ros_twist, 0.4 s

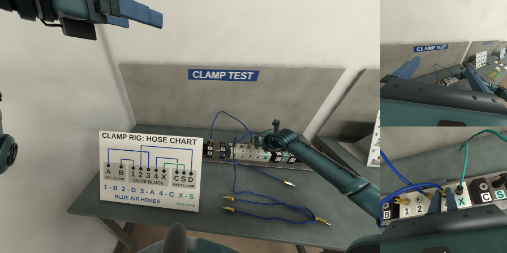R 575 -417 111, 65 -14 -74, -19 -98 2, 13. L 441 66 602, 67 -72 -18, -74 -68 -3, 110. Base. Camera 117 -8 578, 81 -7 -58, -9 -100 0

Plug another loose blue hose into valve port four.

right_twist: {linear: {x: -0.001, y: 0.001, z: -0.012}, angular: {x: 0.00, y: 0.00, z: 0.00}}
right_gripper: {position: 0.000}
left_twist: {linear: {x: 0.000, y: 0.000, z: 0.000}, angular: {x: 0.00, y: 0.00, z: 0.00}}
left_gripper: {position: 0.110}
cmd_vel: {linear: {x: 0.000, y: 0.000}, angular: {z: 0.000}}
